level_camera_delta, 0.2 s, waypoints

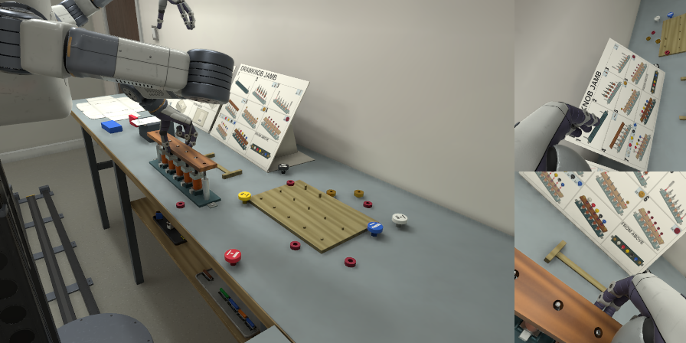R -241 395 1039, -2 100 -4, 81 4 59, 48, tips 14 16 124, 24 78 126, 6 78 126, -10 43 56, -22 42 51. L -299 76 1420, 0 100 0, -97 0 24, 96, tips 15 12 123, 21 -106 124, 4 -106 125, -13 -107 122, -28 -104 102. Base. Camera 509, 0 42 91, 100 1 0

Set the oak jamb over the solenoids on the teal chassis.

R500506500500500500485t502533491i499483497m500484495r500499500l501500501 L500500500 B500500500
